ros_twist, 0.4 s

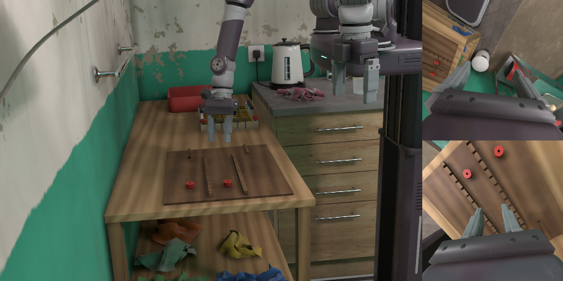R 471 52 116, 12 25 -96, 90 -43 0, 41. L 186 434 317, -1 0 -100, -35 94 0, 94. Base. Camera 560 1507 571, -4 -95 -30, -100 6 -6

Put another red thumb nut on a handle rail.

right_twist: {linear: {x: -0.017, y: 0.233, z: -0.009}, angular: {x: 0.19, y: -0.06, z: 0.55}}
right_gripper: {position: 0.041}
left_twist: {linear: {x: 0.000, y: 0.000, z: 0.000}, angular: {x: 0.00, y: 0.00, z: 0.00}}
left_gripper: {position: 0.094}
cmd_vel: {linear: {x: 0.000, y: 0.000}, angular: {z: 0.000}}
